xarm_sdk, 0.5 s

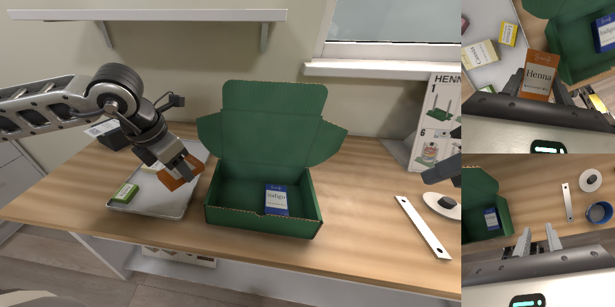R 403 -208 213, 37 7 -93, 20 -98 0, 30. L 359 245 117, 28 -12 -95, -39 -92 0, 57. Base. Head 20 39. Camera 121 30 403, 73 27 -62, 35 -94 0
right.set_servo_cartesian([403.0, -208.1, 213.0, 180.0, -22.1, 11.5])
right.set_gripper_position(230)
left.set_servo_cartesian([359.3, 244.5, 116.9, 179.8, -17.8, -22.7])
left.set_gripper_position(437)
base.move(0.0, 0.0, 0.0)
head.move(20.4, 38.6)

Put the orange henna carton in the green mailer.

right.set_servo_cartesian([402.7, -208.1, 212.1, 180.0, -22.1, 11.5])
left.set_servo_cartesian([386.3, 157.3, 118.4, 180.0, -18.1, -0.7])
left.set_gripper_position(361)
